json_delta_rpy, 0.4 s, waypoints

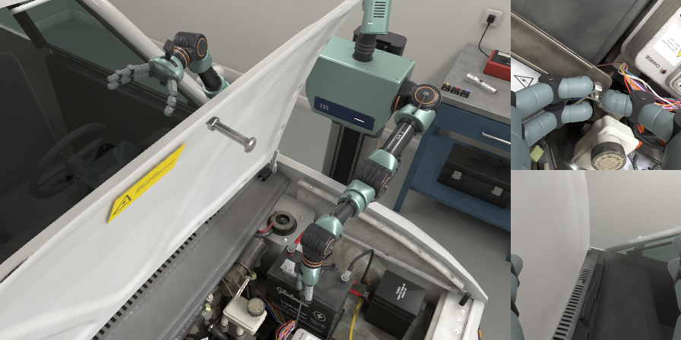R 797 -277 1474, 98 16 -7, 18 -95 26, 126, tips 0 -75 146, 12 74 147, -12 74 147. L 702 173 913, 7 -1 -100, 82 56 6, 6, tips 0 13 129, 12 -11 130, -12 -10 130. Camera 1393 377 2059, -63 -36 -69, -53 84 5

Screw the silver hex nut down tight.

{"right": {"position": {"x": -0.8, "y": -0.5, "z": 0.3}, "rotation": {"roll": 0.0, "pitch": -0.2, "yaw": -0.1}}, "left": {"position": {"x": -1.8, "y": 1.2, "z": 0.8}, "rotation": {"roll": -3.3, "pitch": 2.0, "yaw": 51.5}, "grip": 0.09, "thumb": {"thumb_x": 0.0, "thumb_y": 1.5, "thumb_z": 0.2}, "index": {"index_x": 0.0, "index_y": -2.8, "index_z": 0.3}, "middle": {"middle_x": 0.0, "middle_y": -2.6, "middle_z": 0.4}}}
